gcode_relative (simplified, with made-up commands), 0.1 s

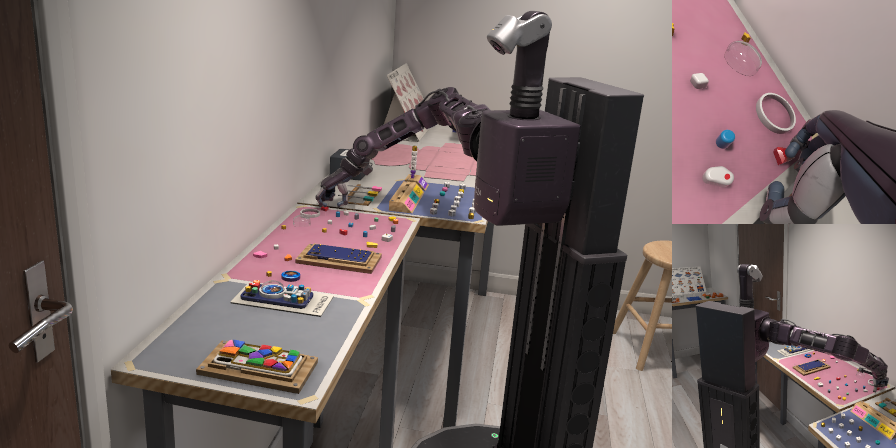R 325 -573 828, 0 0 -100, 100 -7 0, 17, tips 14 19 91, 14 60 91, 6 36 62, -8 34 55, -18 33 50. Base. Camera 799 1363 1500, -23 -91 -34, -97 23 3

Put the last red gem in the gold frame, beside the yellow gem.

G91 G1 X-2.1 Y0.7 Z0.3
